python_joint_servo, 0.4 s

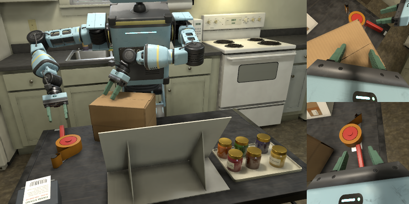R joints 75 88 -92 117 31 -18 50, 448 -419 868, 69 21 -70, 30 -95 0, 60. L joints 96 4 -92 104 -132 62 -131, 413 -173 959, 33 -54 -78, -85 -53 0, 70. Torso joints 464. Base. Camera 1488 -23 1362, -92 5 -39, 7 100 -3
right.servo_j([1.305, 1.537, -1.600, 2.033, 0.534, -0.323, 0.880])
right.gripper.move(0.060)
left.servo_j([1.681, 0.073, -1.613, 1.808, -2.296, 1.074, -2.290])
left.gripper.move(0.070)
torso.move(0.464)
base.move(0.000, 0.000, 0.000)

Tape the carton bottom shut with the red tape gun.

right.servo_j([1.214, 1.358, -1.619, 1.850, 0.179, -0.286, 1.205])
left.servo_j([1.676, 0.068, -1.622, 1.796, -2.292, 1.081, -2.289])
